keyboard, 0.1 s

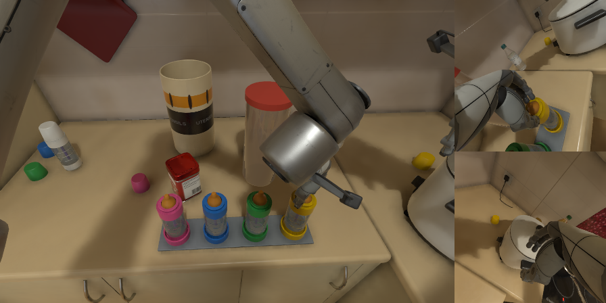R 431 263 303, 0 100 0, 100 0 10, 49, tips 13 18 134, 26 84 135, 7 84 135, -11 44 71. L 173 397 298, 2 100 2, -61 3 -79, 36, tips 14 -22 134, 25 -74 135, 7 -73 134, -11 -43 68. Base. Head 10 42. Camera 546, 0 67 74, 100 0 0

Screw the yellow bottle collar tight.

R> d1 w1 x1 L> r8 x15 thumb -1 5 1 index 0 -2 0 middle 0 -2 0
